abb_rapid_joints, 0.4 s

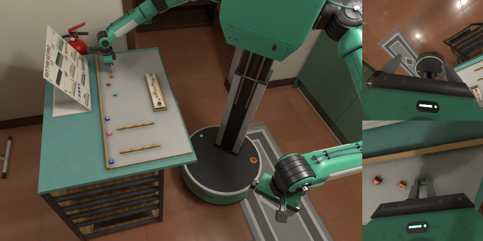R joints -38 46 28 66 64 -60 2, 154 -785 22, 0 0 -100, -70 -71 0, 18. L joints 57 41 -61 93 66 -95 44, 629 246 303, 0 0 -100, 0 -100 0, 110. Torso joints 888. Base. Camera 1039 115 1063, -57 -26 -78, -48 87 6
T_ROB_R: MoveAbsJ [-38.0,46.2,27.7,65.7,64.4,-60.5,2.2], vmax, fine, tool0;
T_ROB_R: g_MoveTo 17.7;
T_ROB_L: MoveAbsJ [56.5,41.4,-61.1,92.8,65.6,-95.3,43.7], vmax, fine, tool0;
T_ROB_L: g_MoveTo 110.0;
Set_torso [888.3];
Set_base [0.0,0.0,0.0];

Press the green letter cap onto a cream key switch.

T_ROB_R: MoveAbsJ [-38.7,46.4,28.2,66.5,64.5,-60.9,2.6], vmax, fine, tool0;
T_ROB_R: g_MoveTo 14.8;
